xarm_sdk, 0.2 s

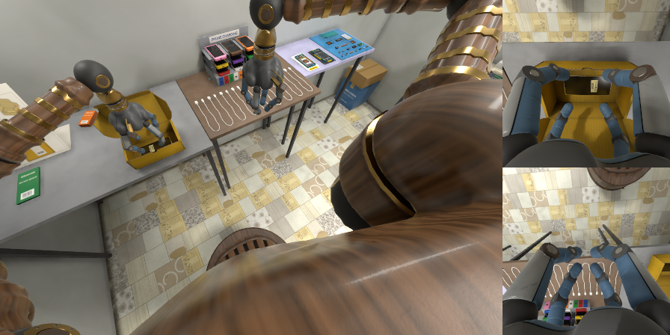R 539 -290 1052, 0 0 -100, 71 71 0, 30, tips 0 -25 179, 25 0 179, 0 25 179, -25 0 179. L 696 163 924, 1 0 -100, -75 66 -1, 89, tips 0 54 179, 55 0 179, 0 -55 179, -55 0 179. Base. Head -26 61. Camera 96 -31 1496, 43 -22 -88, -44 -90 0
right.set_servo_cartesian([539.2, -290.5, 1052.1, 179.8, -0.2, 134.9])
right.set_gripper_position(131)
right.move_thumb(0.0, -25.1, 179.2)
right.move_index(24.7, -0.2, 179.0)
right.move_middle(0.1, 24.6, 178.6)
right.move_ring(-24.9, -0.4, 178.6)
left.set_servo_cartesian([695.5, 163.0, 924.5, -179.6, 0.4, -131.4])
left.set_gripper_position(389)
left.move_thumb(0.0, 54.1, 178.9)
left.move_index(55.0, -0.1, 178.8)
left.move_middle(-0.2, -55.0, 178.9)
left.move_ring(-55.1, 0.0, 178.9)
base.move(0.0, 0.0, 0.0)
head.move(-26.4, 60.8)

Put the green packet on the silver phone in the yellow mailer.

right.set_servo_cartesian([539.4, -290.3, 1052.2, 179.9, -0.1, 134.9])
right.set_gripper_position(132)
right.move_thumb(0.0, -25.2, 179.2)
right.move_index(24.8, -0.2, 179.0)
right.move_middle(0.1, 24.7, 178.6)
right.move_ring(-25.0, -0.4, 178.6)
left.set_servo_cartesian([667.5, 196.5, 936.9, -180.0, -0.2, -135.4])
left.set_gripper_position(551)
left.move_thumb(0.0, 76.1, 178.9)
left.move_index(76.0, -0.1, 178.8)
left.move_middle(-0.2, -76.0, 178.8)
left.move_ring(-76.1, 0.0, 178.9)
